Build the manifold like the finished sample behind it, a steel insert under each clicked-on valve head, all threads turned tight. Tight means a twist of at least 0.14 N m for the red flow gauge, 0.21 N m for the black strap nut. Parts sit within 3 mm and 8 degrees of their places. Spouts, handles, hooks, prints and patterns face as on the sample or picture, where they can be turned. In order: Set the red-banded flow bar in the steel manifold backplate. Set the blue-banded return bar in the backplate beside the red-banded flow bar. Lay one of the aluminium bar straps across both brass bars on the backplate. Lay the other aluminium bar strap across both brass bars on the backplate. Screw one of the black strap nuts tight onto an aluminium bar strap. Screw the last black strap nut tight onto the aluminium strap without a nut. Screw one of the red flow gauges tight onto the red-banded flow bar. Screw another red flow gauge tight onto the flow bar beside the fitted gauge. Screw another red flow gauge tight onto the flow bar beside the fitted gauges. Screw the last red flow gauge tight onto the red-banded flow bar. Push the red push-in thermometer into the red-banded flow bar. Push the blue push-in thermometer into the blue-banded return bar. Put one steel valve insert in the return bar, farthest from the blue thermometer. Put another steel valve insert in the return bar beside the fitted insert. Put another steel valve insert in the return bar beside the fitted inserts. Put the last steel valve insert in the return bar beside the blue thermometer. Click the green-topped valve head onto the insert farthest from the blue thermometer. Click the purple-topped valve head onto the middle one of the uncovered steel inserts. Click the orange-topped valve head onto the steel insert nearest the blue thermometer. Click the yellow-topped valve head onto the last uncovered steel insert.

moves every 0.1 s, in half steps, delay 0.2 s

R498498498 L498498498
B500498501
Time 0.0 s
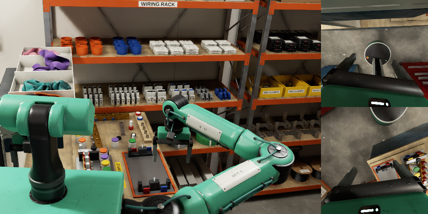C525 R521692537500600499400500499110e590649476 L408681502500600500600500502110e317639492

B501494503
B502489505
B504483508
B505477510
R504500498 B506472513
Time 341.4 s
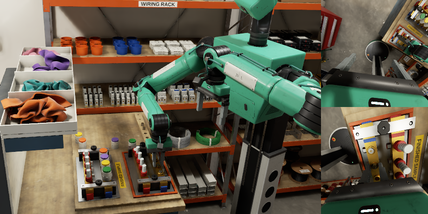C525 R510739602503600501403503478024e490686693 L551646542500600500444500583110e609603471

R487472589500500502500
R483488601
R482496606
R482496606
R482498606
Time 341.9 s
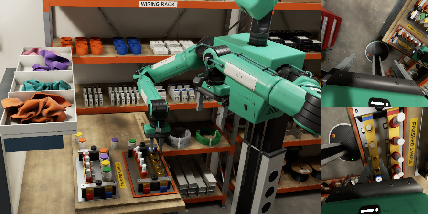C525 R507731620502600500403502478031e490676711 L551646542500600501444500583110e609603471

R482498606
R482500606500500502500
R482502605
R482504605
R482506605
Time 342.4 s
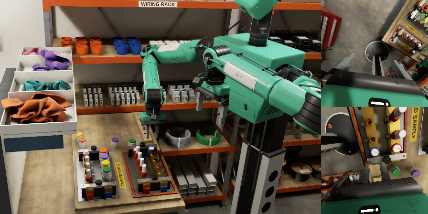C525 R501731651502600500403501478031e501647742 L551646542500600500444500583110e609604471

R482510605502500502500
R480512606
R482510605
R482510605
R485510601500500502500
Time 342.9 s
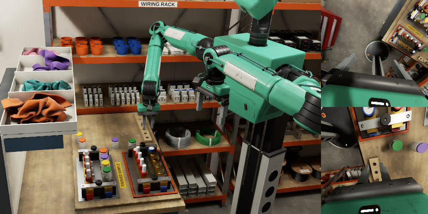C525 R496734680501600501403501478031e510620752 L551646542500600500444500583110e609604471

R484510595
R488512569e514472504
R494512538
R500508516
hold
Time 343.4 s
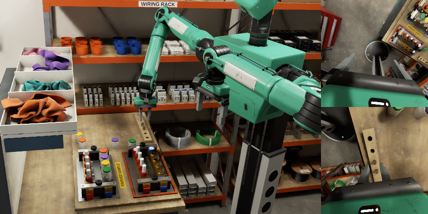C525 R491737703500600500403500478031e515608754 L551646542500600500444500583110e609603471

hold
hold
hold
hold
R503498496
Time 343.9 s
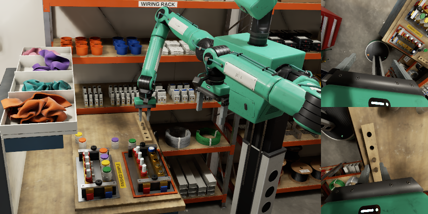C525 R491738704500600500403500478031e515608754 L551646542500600500444500583110e609604471

hold
hold
hold
R504510501
R506526501
R504538499
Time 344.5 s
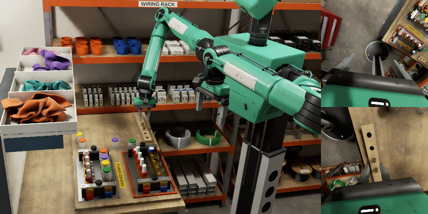C525 R491738704500600500403500478031e515608754 L551646542500600500444500583110e609603471

R502540498
R502532498
R504520501
R504508501
hold
